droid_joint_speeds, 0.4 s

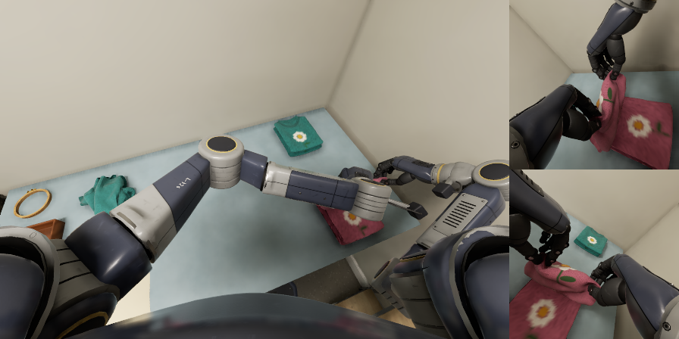R joints 77 28 -28 94 58 -103 -49, 388 -414 197, 1 19 -98, 92 39 9, 2, tips 16 47 122, 22 65 125, 4 63 124, -12 61 121, -27 63 109. L joints -34 70 -86 69 29 -74 87, 350 -310 197, 3 -13 -99, -91 42 -9, 1, tips 14 -38 123, 21 -53 126, 3 -56 125, -12 -47 120, -28 -50 109. Torso joints 683. Base. Head 0 58. Camera 102 -3 730, 53 0 -85, 0 -100 0

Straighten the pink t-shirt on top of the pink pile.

[-0.24, 0.25, 0.02, 0.01, 0.07, 0.01, 0.36, 1.00, 0.000, 0.000, 0.000, 0.000, 0.000, 0.000, 0.000, 0.000, 0.000, 0.000, 0.000, 0.000, 0.000, 0.000, 0.000, 0.18, 0.15, 0.09, 0.09, 0.16, -0.05, -0.21, 1.00, 0.000, 0.000, 0.000, 0.000, 0.000, 0.000, 0.000, 0.000, 0.000, 0.000, 0.000, 0.000, 0.000, 0.000, 0.000, -0.001, 0.000, 0.000, 0.000, 0.00, 0.00]
